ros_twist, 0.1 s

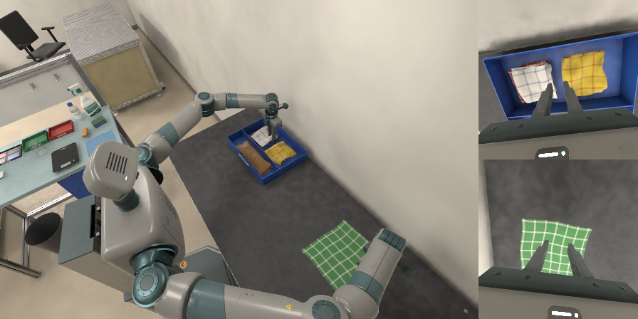R 734 -364 119, 0 0 -100, -98 -18 0, 49. L 728 453 92, 0 5 -100, 18 -98 -5, 28. Base. Camera 320 -497 1150, 12 63 -77, 93 -35 -13

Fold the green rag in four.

right_twist: {linear: {x: 0.000, y: 0.000, z: 0.000}, angular: {x: 0.00, y: 0.00, z: 0.00}}
right_gripper: {position: 0.049}
left_twist: {linear: {x: 0.003, y: -0.006, z: 0.055}, angular: {x: -0.07, y: -0.02, z: 0.00}}
left_gripper: {position: 0.028}
cmd_vel: {linear: {x: 0.000, y: 0.000}, angular: {z: 0.00}}
